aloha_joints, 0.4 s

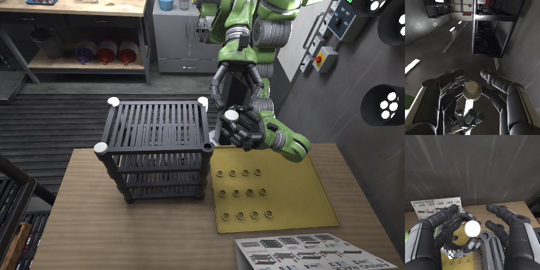R joints -60 54 50 29 146 95 -114, 474 432 600, 48 65 -59, 80 -60 0, 51, tips 18 -33 147, 18 33 147, -18 33 147, -18 -33 146. L joints 60 0 38 80 147 -101 -120, 473 425 533, 72 -55 42, 60 80 0, 28, tips 18 22 147, 18 -22 147, -18 -23 147, -18 23 147. Torso joints 825. Base. Camera 772 667 947, -40 -46 -79, -81 59 7
[1.046, -0.001, 0.672, 1.402, 2.559, -1.767, -2.089, 0.22, 0.018, 0.022, 0.147, 0.018, -0.022, 0.147, -0.018, -0.023, 0.147, -0.018, 0.023, 0.147, -1.043, 0.939, 0.874, 0.514, 2.544, 1.665, -1.990, 0.40, 0.018, -0.033, 0.147, 0.018, 0.033, 0.147, -0.018, 0.033, 0.147, -0.018, -0.033, 0.146, 0.825, 0.000, 0.000, 0.000]

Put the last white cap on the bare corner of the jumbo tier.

[1.046, -0.001, 0.672, 1.401, 2.559, -1.766, -2.089, 0.22, 0.018, 0.022, 0.147, 0.018, -0.022, 0.147, -0.018, 0.010, 0.132, -0.018, -0.011, 0.132, -1.044, 0.854, 0.891, 0.562, 2.554, 1.638, -1.975, 0.28, 0.018, -0.027, 0.147, 0.018, 0.027, 0.147, -0.018, 0.028, 0.147, -0.018, -0.028, 0.146, 0.825, 0.000, 0.000, 0.000]
